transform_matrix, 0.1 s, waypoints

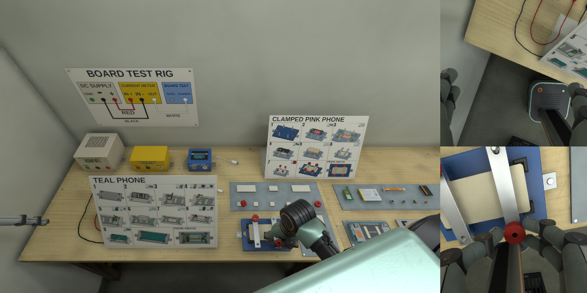R 263 -297 59, 0 0 -100, -49 -87 0, 22, tips 0 -20 145, 12 19 146, -12 19 146. L 466 408 309, 17 0 -98, 0 -100 0, 126, tips 0 75 145, 12 -74 147, -12 -74 147. Base. Head -20 49. Camera 125 -26 833, 62 -22 -76, -34 -94 0
right matrix: 0.870 -0.492 0.001 0.263 -0.492 -0.870 -0.001 -0.297 0.002 0.000 -1.000 0.059; gripper: 0.022; thumb: 0.000 -0.020 0.145; index: 0.012 0.019 0.146; middle: -0.012 0.019 0.146
left matrix: 0.985 -0.001 0.175 0.466 0.000 -1.000 -0.002 0.408 0.175 0.001 -0.985 0.309; gripper: 0.126; thumb: 0.000 0.075 0.145; index: 0.012 -0.074 0.147; middle: -0.012 -0.074 0.147
base: 0.000 0.000 0.000
head: -0.347 0.856

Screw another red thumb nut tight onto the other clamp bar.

right matrix: 0.976 0.220 0.000 0.262 0.220 -0.976 -0.001 -0.298 0.000 0.001 -1.000 0.060; index: 0.012 0.018 0.146
left matrix: 0.987 -0.001 0.163 0.466 0.000 -1.000 -0.003 0.408 0.163 0.003 -0.987 0.309
base: 0.000 0.000 0.001
head: -0.345 0.857
